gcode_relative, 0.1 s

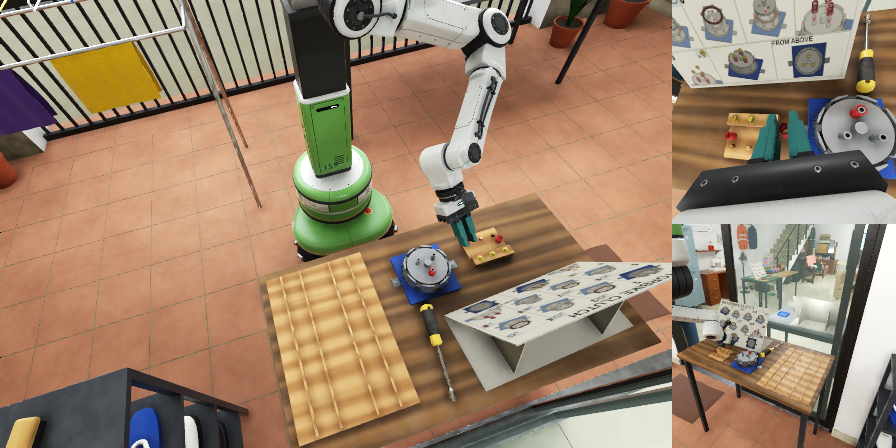R 713 185 108, 67 17 -72, 22 -97 -3, 16. Base. Camera 1072 -222 884, -55 10 -83, 28 96 -7

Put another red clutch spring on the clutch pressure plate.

G91 G1 X1.4 Y-14.8 Z2.0 A-0.3 B1.4 C-3.8 S10.0
